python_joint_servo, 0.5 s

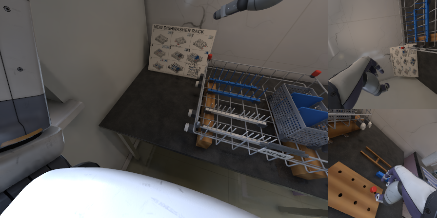R joints 53 93 -62 51 124 -58 -50, 401 -784 94, 0 0 -100, 100 -3 0, 25, tips 15 19 124, 15 74 126, 6 44 74, -10 40 66, -21 39 60. L joints 146 3 -95 100 80 -100 35, 458 -21 453, 49 70 -51, -84 54 -6, 20, tips 15 -22 124, 15 -71 126, 7 -44 74, -10 -40 66, -21 -39 60. Torso joints 567. Base. Camera 122 21 512, 59 17 -79, 28 -96 0
right.servo_j([0.933, 1.628, -1.081, 0.884, 2.170, -1.012, -0.871])
right.gripper.move(0.025)
right.move_thumb(0.015, 0.019, 0.124)
right.move_index(0.015, 0.074, 0.126)
right.move_middle(0.006, 0.044, 0.074)
right.move_ring(-0.010, 0.040, 0.066)
right.move_little(-0.021, 0.039, 0.060)
left.servo_j([2.548, 0.057, -1.664, 1.737, 1.388, -1.740, 0.619])
left.gripper.move(0.020)
left.move_thumb(0.015, -0.022, 0.124)
left.move_index(0.015, -0.071, 0.126)
left.move_middle(0.007, -0.044, 0.074)
left.move_ring(-0.010, -0.040, 0.066)
left.move_little(-0.021, -0.039, 0.060)
torso.move(0.567)
base.move(0.000, 0.000, 0.000)

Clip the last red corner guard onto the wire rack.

right.servo_j([0.889, 1.589, -1.138, 0.839, 2.267, -0.954, -0.942])
right.move_thumb(0.016, 0.019, 0.124)
right.move_ring(-0.010, 0.041, 0.065)
right.move_little(-0.022, 0.039, 0.059)
left.gripper.move(0.019)
left.move_thumb(0.015, -0.023, 0.124)
left.move_middle(0.007, -0.043, 0.074)
left.move_little(-0.021, -0.039, 0.059)
